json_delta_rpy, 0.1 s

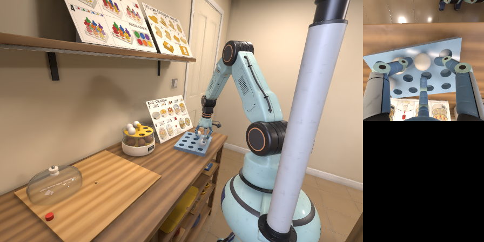R 345 -334 75, 0 -1 -100, 52 85 0, 53, tips 0 -34 146, 30 17 147, -30 17 146. Base. Camera 21 619 540, 43 -83 -34, -87 -49 8

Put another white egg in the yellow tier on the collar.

{"arm": {"position": {"x": 0.1, "y": 0.1, "z": -7.5}, "grip": 0.32, "thumb": {"thumb_x": 0.0, "thumb_y": 1.9, "thumb_z": 0.0}, "index": {"index_x": -1.5, "index_y": -0.8, "index_z": 0.0}, "middle": {"middle_x": 1.5, "middle_y": -1.3, "middle_z": 0.0}}}
